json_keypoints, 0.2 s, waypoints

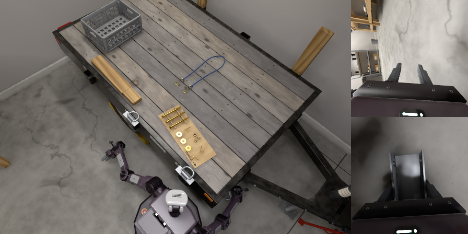R 639 -224 19, 18 -12 -98, -53 -85 0, 76. L -59 784 155, -84 15 -51, 51 -10 -86, 44. Base. Camera -127 -105 2246, 35 33 -88, 73 -68 4
{"right": {"points": [616.9, -210.0, 135.9, 664.5, -183.8, 18.7, 613.6, -265.0, 19.1]}, "left": {"points": [42.3, 766.2, 216.9, -43.0, 780.5, 127.8, -75.2, 786.7, 182.4]}, "base": [0.0, 0.0, 0.000]}

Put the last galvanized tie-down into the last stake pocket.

{"right": {"points": [617.0, -209.6, 135.9, 661.9, -187.7, 18.6, 616.3, -260.6, 19.1]}, "left": {"points": [42.3, 766.0, 216.9, -43.0, 780.4, 127.8, -75.2, 786.5, 182.4]}, "base": [0.1, -0.1, 0.000]}
